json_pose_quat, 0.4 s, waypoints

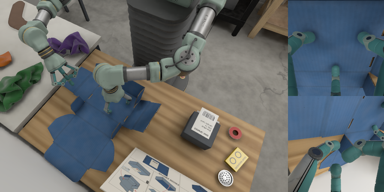R 615 -195 65, 17 56 -81, 24 77 59, 9, tips 0 0 147, 16 10 108, -16 9 108. L 576 32 17, 1 -1 -100, -47 88 -1, 86, tips 0 50 146, 43 -24 146, -45 -27 147. Base. Camera 765 308 731, -36 -23 -90, -51 86 -1
{"right": {"position": [0.615, -0.195, 0.065], "rotation": [0.046, 0.144, 0.940, 0.306], "gripper": 0.009, "thumb": [0.000, 0.000, 0.147], "index": [0.016, 0.010, 0.108], "middle": [-0.016, 0.009, 0.108]}, "left": {"position": [0.576, 0.032, 0.017], "rotation": [0.004, -0.243, 0.970, -0.006], "gripper": 0.086, "thumb": [0.000, 0.050, 0.146], "index": [0.043, -0.024, 0.146], "middle": [-0.045, -0.027, 0.147]}, "base": [0.000, 0.000, 0.000]}

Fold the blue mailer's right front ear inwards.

{"right": {"position": [0.507, -0.208, 0.054], "rotation": [0.032, 0.092, 0.934, 0.343], "index": [0.016, 0.009, 0.109], "middle": [-0.016, 0.009, 0.109]}, "left": {"position": [0.574, 0.033, -0.002], "rotation": [-0.002, -0.244, 0.970, 0.000], "gripper": 0.093, "thumb": [0.000, 0.051, 0.147], "index": [0.045, -0.032, 0.147], "middle": [-0.045, -0.027, 0.148]}}
